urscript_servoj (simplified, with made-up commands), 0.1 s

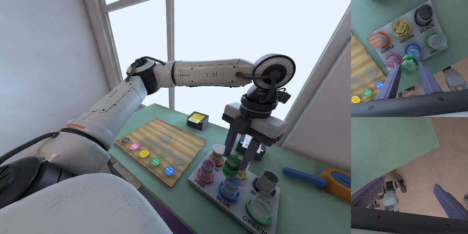R joints 151 78 -119 111 -67 114 -120, 330 -400 273, 0 -1 -100, -42 -91 1, 128. L joints 109 32 -91 99 -72 96 55, 435 120 201, -1 1 -100, -23 -97 0, 45. Torso joints 309. Base. Camera 131 66 502, 58 63 -52, 73 -68 0
right: servoj([2.6305, 1.3566, -2.0724, 1.9437, -1.1702, 1.9967, -2.0906])
right: rq_move(0)
left: servoj([1.9039, 0.5569, -1.5954, 1.7365, -1.2617, 1.6818, 0.9640])
left: rq_move(165)
set_torso([0.309])
set_base([0.000, 0.000, 0.0000])

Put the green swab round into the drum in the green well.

right: servoj([2.6295, 1.3598, -2.0734, 1.9456, -1.1715, 1.9950, -2.0912])
left: servoj([1.8965, 0.3971, -1.5937, 1.6291, -1.2629, 1.6569, 1.0129])
left: rq_move(173)
set_torso([0.311])
set_base([0.000, 0.000, 0.0001])
